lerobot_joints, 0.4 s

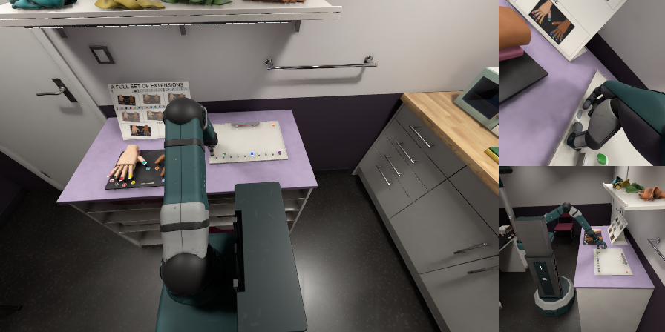R joints 89 54 92 -4 0, 92 -639 4, 0 0 -100, 3 -100 0, 19, tips 17 23 107, 17 70 107, 6 43 75. Torso joints 656. Base. Head -94 52. Camera -65 97 781, -4 -62 -78, -100 7 0
{"j1.pos": 88.5, "j2.pos": 54.4, "j3.pos": 92.0, "j4.pos": -3.6, "j5.pos": 0.1, "grip.pos": 20, "thumb_x.pos": 16.9, "thumb_y.pos": 23.1, "thumb_z.pos": 106.6, "index_x.pos": 16.9, "index_y.pos": 70.4, "index_z.pos": 107.4, "middle_x.pos": 6.3, "middle_y.pos": 43.4, "middle_z.pos": 74.5, "t1.pos": 656.0, "forward.pos": 0.0, "left.pos": 0.0, "turn_left.pos": 0.0, "pan.pos": -93.8, "tilt.pos": 51.7}

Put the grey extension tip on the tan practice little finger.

{"j1.pos": 88.5, "j2.pos": 54.5, "j3.pos": 92.1, "j4.pos": -3.7, "j5.pos": 0.0, "grip.pos": 16, "thumb_x.pos": 16.9, "thumb_y.pos": 26.2, "thumb_z.pos": 106.5, "index_x.pos": 16.9, "index_y.pos": 65.5, "index_z.pos": 108.3, "middle_x.pos": 6.3, "middle_y.pos": 43.4, "middle_z.pos": 75.1, "t1.pos": 656.0, "forward.pos": 0.0, "left.pos": 0.0, "turn_left.pos": 0.0, "pan.pos": -93.7, "tilt.pos": 51.7}
